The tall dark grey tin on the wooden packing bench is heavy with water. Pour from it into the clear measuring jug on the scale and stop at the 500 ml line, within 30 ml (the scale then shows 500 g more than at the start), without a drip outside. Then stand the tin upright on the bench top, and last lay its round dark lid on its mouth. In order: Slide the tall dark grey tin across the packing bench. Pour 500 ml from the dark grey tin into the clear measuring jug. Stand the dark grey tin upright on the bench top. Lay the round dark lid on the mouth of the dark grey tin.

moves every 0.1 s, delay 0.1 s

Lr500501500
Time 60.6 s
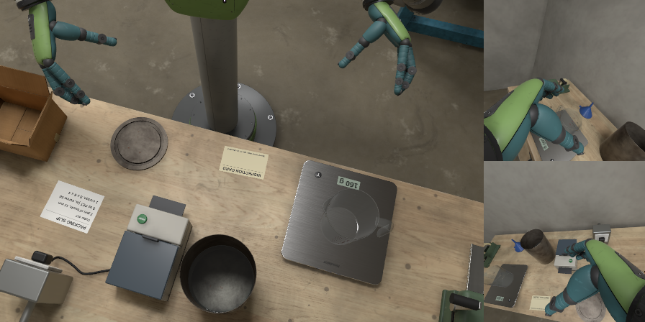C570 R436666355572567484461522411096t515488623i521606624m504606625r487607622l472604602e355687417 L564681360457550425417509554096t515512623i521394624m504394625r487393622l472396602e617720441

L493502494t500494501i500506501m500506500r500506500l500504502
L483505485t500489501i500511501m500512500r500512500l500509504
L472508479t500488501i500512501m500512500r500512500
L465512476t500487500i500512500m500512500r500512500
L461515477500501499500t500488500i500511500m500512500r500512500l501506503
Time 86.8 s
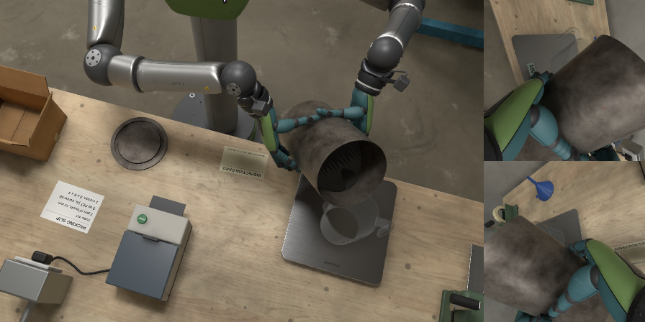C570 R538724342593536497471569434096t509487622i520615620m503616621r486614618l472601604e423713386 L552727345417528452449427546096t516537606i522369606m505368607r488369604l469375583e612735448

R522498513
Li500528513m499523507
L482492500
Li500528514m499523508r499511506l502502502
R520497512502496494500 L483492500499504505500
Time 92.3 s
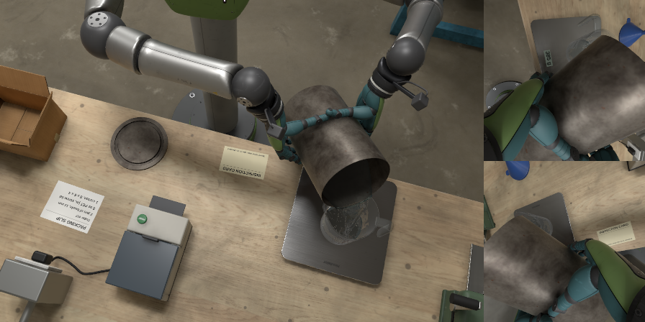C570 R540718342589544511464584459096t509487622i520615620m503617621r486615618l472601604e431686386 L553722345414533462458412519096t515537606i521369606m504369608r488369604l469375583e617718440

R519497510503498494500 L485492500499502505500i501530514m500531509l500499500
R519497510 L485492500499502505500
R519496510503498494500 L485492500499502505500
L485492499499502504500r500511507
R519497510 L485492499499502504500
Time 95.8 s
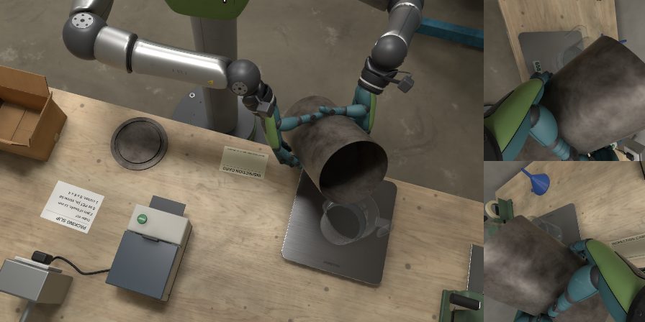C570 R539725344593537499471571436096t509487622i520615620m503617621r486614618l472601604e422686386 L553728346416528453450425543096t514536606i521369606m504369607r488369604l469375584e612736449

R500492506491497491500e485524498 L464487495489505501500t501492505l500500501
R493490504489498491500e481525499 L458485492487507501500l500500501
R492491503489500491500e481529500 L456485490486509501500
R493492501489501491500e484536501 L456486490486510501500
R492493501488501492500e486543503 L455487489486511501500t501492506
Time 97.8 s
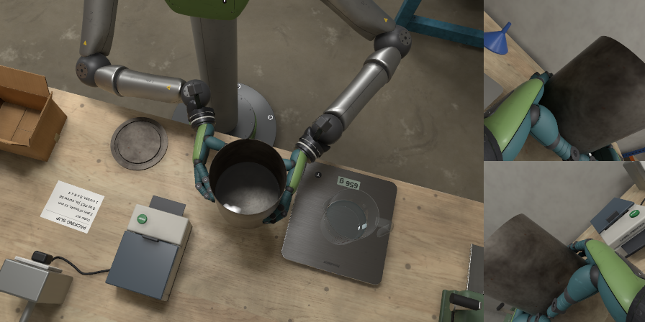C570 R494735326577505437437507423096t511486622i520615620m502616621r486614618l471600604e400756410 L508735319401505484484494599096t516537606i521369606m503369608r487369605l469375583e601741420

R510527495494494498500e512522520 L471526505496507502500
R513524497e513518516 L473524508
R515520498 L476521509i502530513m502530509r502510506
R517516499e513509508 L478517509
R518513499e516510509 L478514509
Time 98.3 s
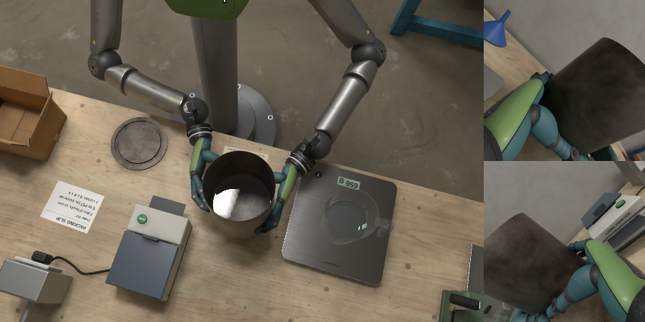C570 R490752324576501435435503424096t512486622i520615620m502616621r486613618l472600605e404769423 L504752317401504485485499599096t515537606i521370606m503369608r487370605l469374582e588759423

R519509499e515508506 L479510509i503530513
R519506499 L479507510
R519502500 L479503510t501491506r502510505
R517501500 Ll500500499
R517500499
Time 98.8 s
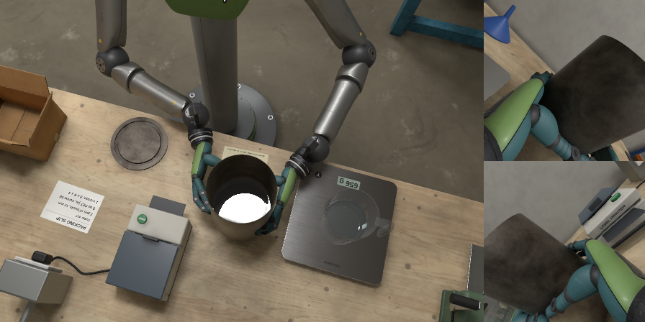C570 R491756324576501436436501424096t513486622i522615620m504616622r488613618l473600604e407772427 L505756317401503484484499599096t517537606i522370606m504369608r488370605l469375583e585763425

Ll499499498
R516500499 L478500509t499490506r501509505l499499497
R508500502 L486500507t498490506i501530513m501529508
R497499505r500493503 L496500504l499498497
R488498507t501511503i499486505l499500500 L507498500i501529513l499498496
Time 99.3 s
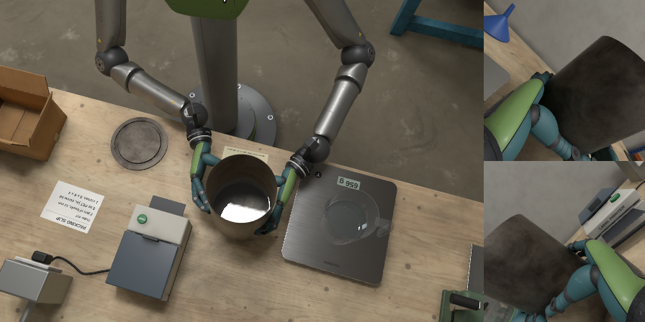C570 R490756324577500436436501423096t514487623i522613621m504614622r488611619l472599605e406772427 L505756317401503486486499599096t517537605i522371607m505370609r488370605l469375583e584763425

R482496507t501505502i499492503m500492502r500496502l500503498 L516495497t497489507r501507504l499499498
R481487507t501499500i500498501m500498501r500499501l500505497e483500509 L515483497i500522509m500522505r500502501l500500501
R483476507t501497499i500503499e491503509 L510469498i500513504m500512502r499494496
R485471510t501496499e495504510 L504455500500499500500i500503501m500506501r499492495
R483471514e490502509 L501448501500495500500t502498501i500496498m500499500r499493496
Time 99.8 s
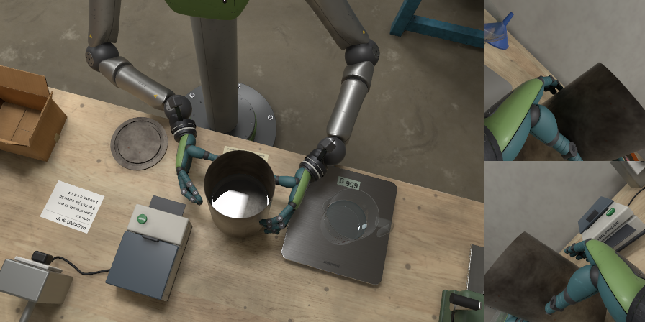C570 R481748328580499440440503420096t515489623i521605625m504606625r488607622l472604602e398773432 L512747316401503490490498599096t513529611i522394618m505394616r488374607l469375583e587761424

R485478513t500499500l500501500 L500456502500494500500t502500500i499490496m499487497
R489485510501499501500 L500467501500494500500t503502500i499483493m499479494
R492490507501499502500 L499475502500495500500t504502499i499483491m499480493
R492490507501499502500 L499474502499495501500t504502499i500488493m500487495
R491491508501499503500 L499473502500495500500t503502499i500494496e493513501
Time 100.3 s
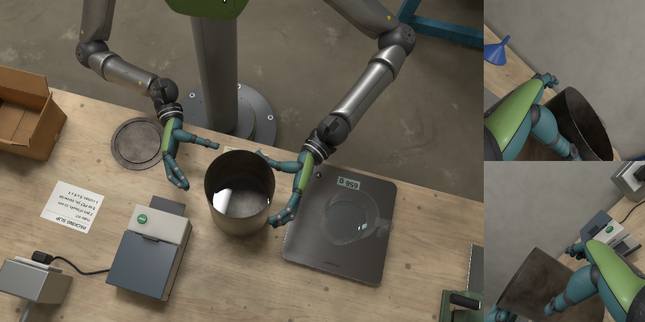C570 R475739334581502441441502419096t515488623i521604625m504606625r488607622l472605602e392771434 L512728317402503480480499598096t514533609i521375610m504373610r488369604l469375583e603738419

R488492511503499507500 L498466501501497496500t503502499e494507495
R484494515506498512500 L496457502500499491500e498492487
R484499516507497514500 L493461504500502486500t500502499
R487503514507496514500 L491470506501505484500t498502499
R488506511506497512500 L490478507501506483500t498501499
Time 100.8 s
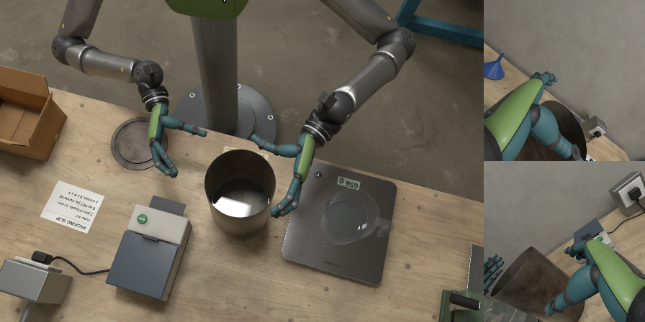C570 R468737342581521445444499417096t515488623i521604625m504606625r488607622l472605602e378762431 L510710319404518479479502598096t517536607i521371607m504370608r488369604l469375583e601736414

R488507510506497512500 L488482507501506482500
R489507510506497512500e480479497 L487486508501506483500
R488508509505497512500e481479498 L485487509501506483500
R487509510505497512500 L483488510501507483500
R486509510506497511500 L481490511501507483500
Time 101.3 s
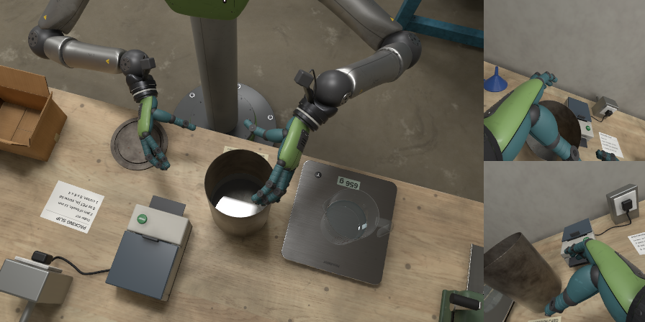C570 R461742348576545453449496414096t515488623i521604625m504606625r488607622l472605602e367752430 L502702324413548490491504600096t515536606i521371607m504370608r488369604l469375583e599725403

R486509510506497511500 L479492512501507483500
R485510510506497512500 L477492514501507483500
R483510511506497513500 L474493516501508484500
R481511512507497514500 L471495518500508484500
R478512512508497515500e484479503 L467497520500508485500
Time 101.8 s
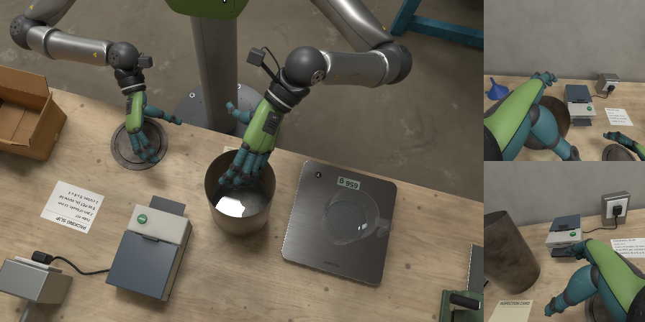C570 R452748354565566463455495411096t515488623i521604625m504606625r488607622l472605602e359743431 L490699332432573503507503600096t515536606i521371607m504370608r488369604l469375583e588717388

R475512513508496516500e483477505 L463499524500509486500
R473512514508496516500e484479508 L460503526500508488500
R472511514508496516500e485481509 L460506527500507491500
R469511515508496516500e486481511 L460510528500506495500
R467510514508496516500e486482512 L460515528500505499500
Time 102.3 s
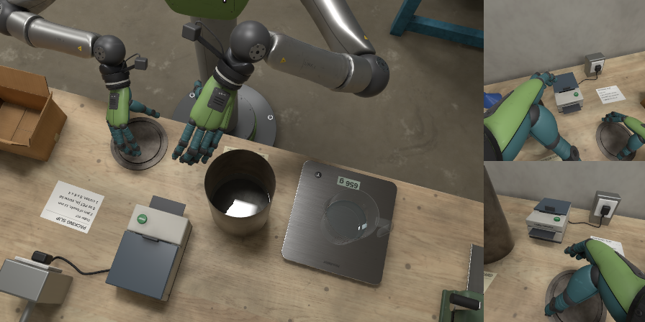C570 R437756362544587478462496407096t515488623i521604625m504606625r488607622l472605602e350732435 L470701346451586511521500598096t515536606i521371607m504370608r488369604l469375583e571709376

R467509513507497516500e487483513 L462524527500504500500
R466508512507497515500 L466532524500503500500
R467507511507497513500 L473540519500503501500
R471506509506498511500 L480547514
R476504505504498508500 L489550508501501500500e501526507
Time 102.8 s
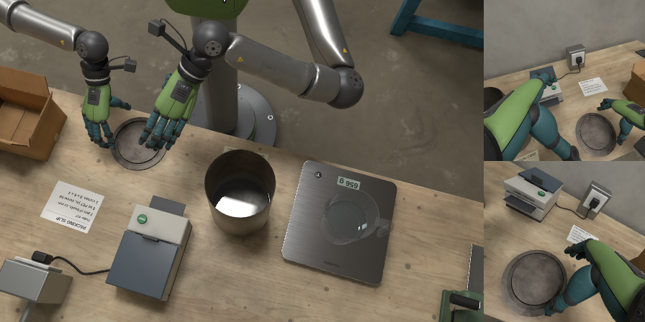C570 R417761370520598492469499405096t515488623i521604625m504606625r488607622l472605602e343723442 L452718359452587514528500596096t515536606i521371607m504370608r488369604l469375583e558716372

R480503504503498506500 L494553504
R483502503502499504500 L498554500
R487502501501500503500 L500553498
R489501500 L502552496
R491501500500500501500 L502547496e510521514
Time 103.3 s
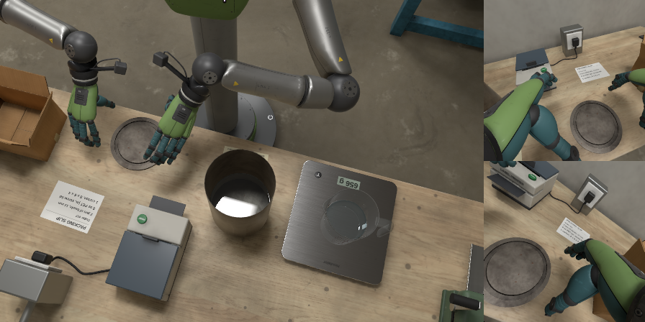C570 R408762371511599497471500404096t515488623i521604625m504606625r488607622l472605602e340719448 L449747359452587515528499596096t515536606i521371607m504370608r488369604l469375583e561732378

R493501500 L501539497e508516511
R496501500 L501530498e505512509
L501517499
hold
hold
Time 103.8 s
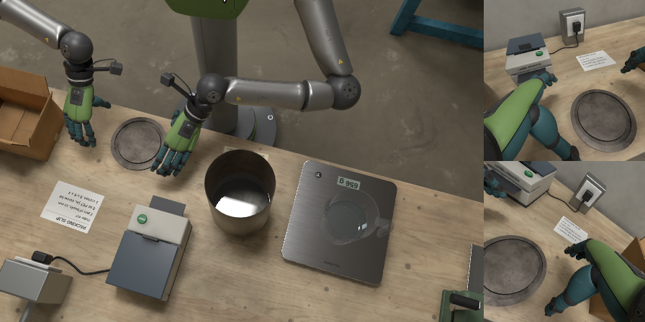C570 R405762371510599497471500404096t515488623i521604625m504606625r488607622l472605602e339718450 L450763358452587515528499596096t515536606i521371607m504370608r488369604l469375583e564740383

hold
hold
hold
Lt500498502i499502503m500507503r500501501
Lt501492508i497510509m499539507r499519508l501507508
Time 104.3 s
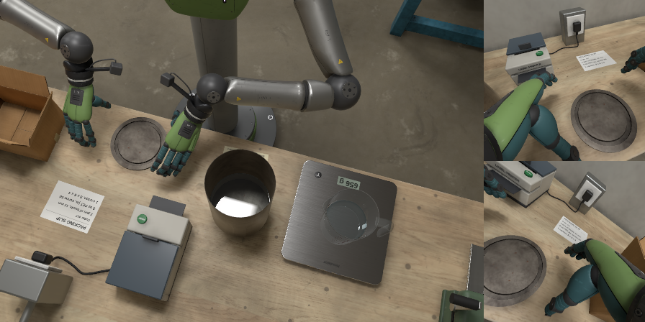C570 R405762371510599497471500404096t515488623i521604625m504606625r488607622l472605602e339718450 L450763358452587515528499596096t515536606i521371607m504370608r488369604l469375583e564740383

Lt501485513i495518514m501572490r500566503l504542522
Lt498480514i495518512m502573466r501581477l508576506
Lt500484509i497515508m502545460r502563453l508574470
Lt500490504r502527460l505541457
Lm501504492r501506481l501511471
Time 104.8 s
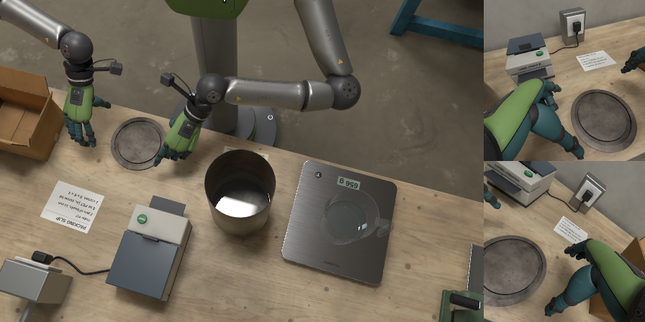C570 R405762371510599497471500404096t515488623i521604625m504606625r488607622l472605602e339718450 L450763358452587515528499596076t515515622i515392623m506455579r489457577l478458579e564740383

Lm500501498l500501490
Lr500500498l501500496
Ri499502499m500493500r500499500 Ll501500498
Ri497502499m500467494r499480501l501492504
Ri496502499m501445473r500448487l503463506
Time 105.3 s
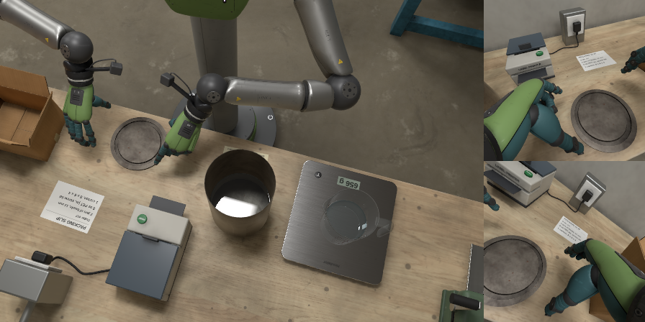C570 R405762371510599497471500404096t515487623i520603625m504601625r488605622l472604602e339718450 L450763358452587515528499596071t515512623i515395624m506457574r490460566l479461560e564740383

Ri496503499m502449457r502438457l507439486
Ri497502499m503473461r502459447l506446457
Rm501492478r502486463l505475456
Rm500498492l501497472
Rm500499495l500501491
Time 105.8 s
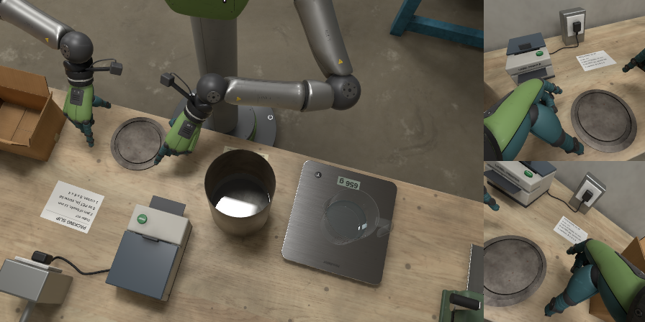C570 R405762371510599497471500404072t515487623i515606624m506544579r490540570l479539566e339718450 L450763358452587515528499596071t515512623i515395624m506457574r490460566l479461560e564740383

Rr500500498l500500496
Rr500500498
Rr500500498l500500499
Rr500500498
hold
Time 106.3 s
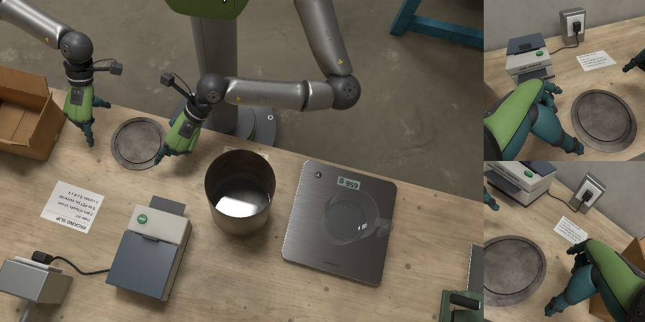C570 R405762371510599497471500404072t515487623i515606624m506543575r490540567l479539560e339718450 L450763358452587515528499596071t515512623i515395624m506457574r490460566l479461560e564740383

hold
hold
hold
hold
hold
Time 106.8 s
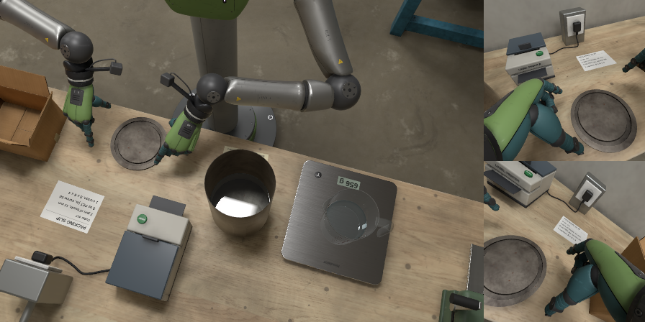C570 R405762371510599497471500404072t515487623i515606624m506543575r490540566l479539560e339718450 L450763358452587515528499596071t515512623i515395624m506457574r490460566l479461560e564740383

hold
hold
hold
hold
hold
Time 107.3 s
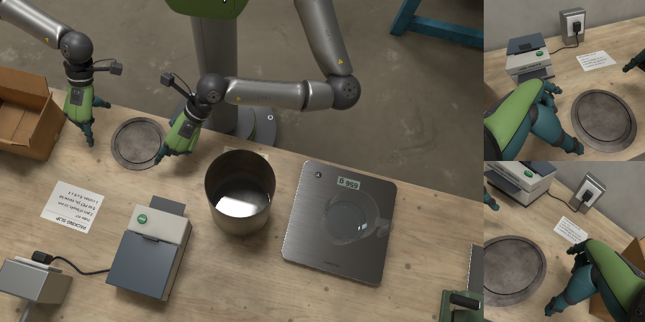C570 R405762371510599497471500404072t515487623i515606624m506543575r490540566l479539560e339718450 L450763358452587515528499596071t515512623i515395624m506457574r490460566l479461560e564740383

hold
hold
hold
hold
hold
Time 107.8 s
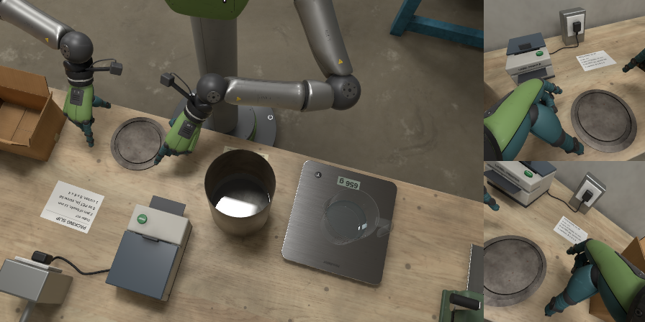C570 R405762371510599497471500404072t515487623i515606624m506543575r490540566l479539560e339718450 L450763358452587515528499596071t515512623i515395624m506457574r490460566l479461560e564740383

hold
hold
hold
hold
hold
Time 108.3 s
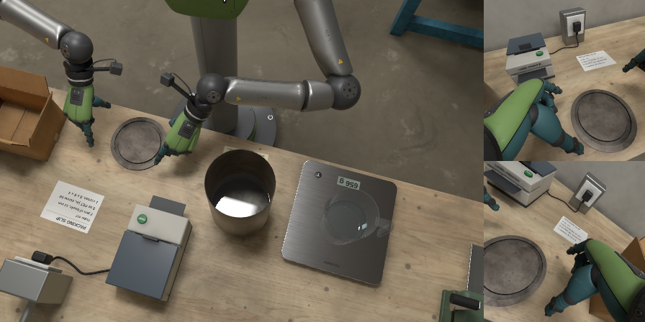C570 R405762371510599497471500404072t515487623i515606624m506543575r490540566l479539560e339718450 L450763358452587515528499596071t515512623i515395624m506457574r490460566l479461560e564740383

hold
hold
hold
hold
hold
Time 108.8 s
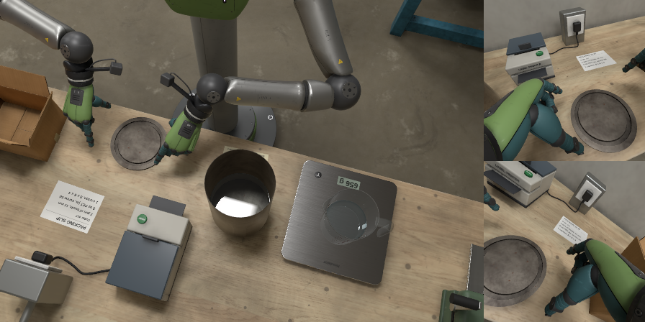C570 R405762371510599497471500404072t515487623i515606624m506543575r490540566l479539560e339718450 L450763358452587515528499596071t515512623i515395624m506457574r490460566l479461560e564740383

hold
hold
hold
hold
hold
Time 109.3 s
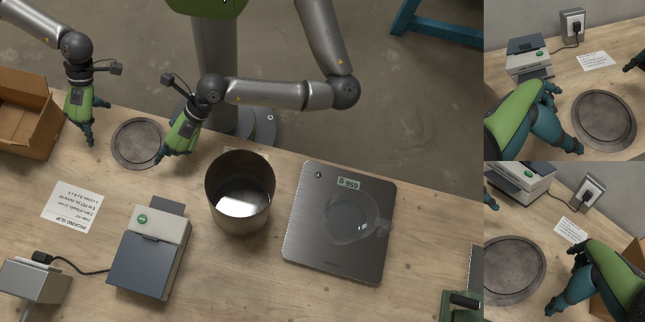C570 R405762371510599497471500404072t515487623i515606624m506543575r490540566l479539560e339718450 L450763358452587515528499596071t515512623i515395624m506457574r490460566l479461560e564740383

hold
hold
hold
hold
hold
